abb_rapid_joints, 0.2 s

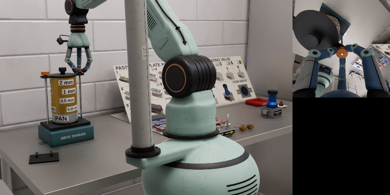R joints -7 31 72 0 74 95, 573 65 285, -1 0 -100, 3 -100 0, 22, tips 0 -19 145, 21 7 146, -13 12 145. Torso joints 317. Base. Camera -766 707 460, 79 -58 -20, -59 -81 0
MoveAbsJ [-6.5,30.8,71.8,-0.4,73.6,95.1], vmax, fine, tool0;
g_MoveTo 22.3;
Set_thumb [0.0,-18.6,144.7];
Set_index [20.8,6.5,145.5];
Set_middle [-12.5,11.7,144.7];
Set_torso [317.4];
Set_base [0.0,0.0,0.0];

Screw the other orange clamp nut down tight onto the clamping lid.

MoveAbsJ [-6.5,31.3,70.8,-0.4,74.0,95.5], vmax, fine, tool0;
g_MoveTo 9.9;
Set_thumb [1.0,3.4,132.7];
Set_index [-13.2,-7.4,123.5];
Set_middle [11.4,-6.4,126.7];
Set_base [0.1,0.0,0.0];
